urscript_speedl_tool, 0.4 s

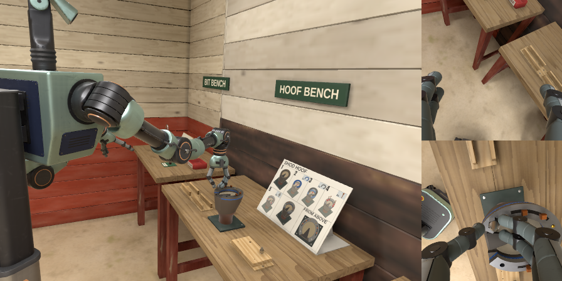R 55 495 1242, 0 100 -1, 96 0 30, 17, tips 0 -18 145, 12 17 146, -12 17 146. L -456 395 1395, 33 75 58, 95 -25 -21, 126, tips 0 75 145, 12 -74 147, -12 -74 147. Base. Camera 675, 1 22 97, 100 -4 0

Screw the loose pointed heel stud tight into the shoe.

speedl(in_tool([-0.004, 0.004, 0.000, -0.01, 0.01, -1.99]), a=5) # right
rq_move(219) # right
set_thumb([0.000, 0.000, 0.000]) # right
set_index([0.000, 0.000, 0.000]) # right
set_middle([0.000, 0.000, 0.000]) # right
speedl(in_tool([0.000, 0.000, 0.000, 0.00, 0.00, 0.00]), a=5) # left
rq_move(0) # left
set_thumb([0.000, 0.000, 0.000]) # left
set_index([0.000, 0.000, 0.000]) # left
set_middle([0.000, 0.000, 0.000]) # left
set_base([0.000, 0.000, 0.000])
